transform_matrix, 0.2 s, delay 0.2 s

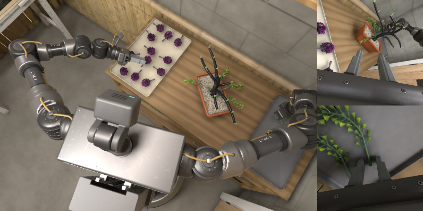R 463 -651 760, -2 -1 -100, -63 77 0, 27. L 487 106 979, 12 -93 -34, -61 -34 72, 36. Base. Camera 15 -151 1983, 26 11 -96, 28 -96 -4
right matrix: -0.773 -0.634 -0.017 0.463 -0.634 0.774 -0.011 -0.651 0.020 0.002 -1.000 0.760; gripper: 0.027
left matrix: 0.782 -0.611 0.119 0.487 -0.121 -0.337 -0.934 0.106 0.611 0.716 -0.338 0.979; gripper: 0.036
base: 0.000 0.000 0.000

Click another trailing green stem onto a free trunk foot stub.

right matrix: -0.773 -0.634 -0.017 0.464 -0.634 0.774 -0.011 -0.651 0.020 0.002 -1.000 0.760; gripper: 0.000
